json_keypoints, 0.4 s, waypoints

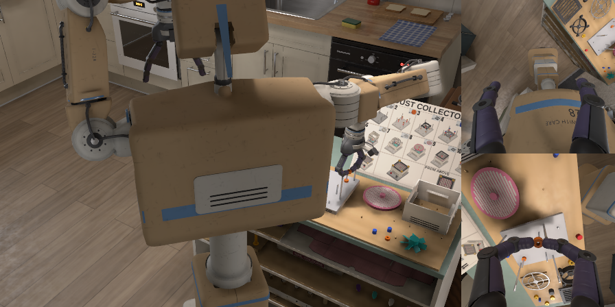R 273 -466 135, 0 0 -100, -40 92 0, 11, tips 0 -14 129, 0 14 129. L 274 72 558, 0 0 -100, 0 -100 0, 126, tips 0 75 146, 0 -74 147. Base. Camera -966 200 1148, 81 -18 -56, -23 -97 -2
{"right": {"points": [273.6, -466.7, 254.8, 279.6, -480.5, 134.8, 267.3, -452.1, 134.9], "thumb": [0.0, -14.0, 129.1], "index": [0.0, 13.5, 129.5]}, "left": {"points": [274.5, 71.4, 678.4, 274.3, -1.3, 558.2, 274.3, 144.8, 558.6], "thumb": [0.0, 74.6, 146.0], "index": [0.0, -74.0, 146.6]}, "base": [0.0, 0.0, 0.000]}

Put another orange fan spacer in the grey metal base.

{"right": {"points": [332.8, -419.1, 240.5, 341.1, -423.2, 120.4, 323.1, -414.6, 120.6], "thumb": [0.0, -11.9, 127.8], "index": [0.0, 8.9, 127.5]}, "left": {"points": [274.9, 71.6, 678.3, 274.6, -1.3, 558.2, 274.6, 144.8, 558.5]}, "base": [0.1, 0.0, 0.000]}
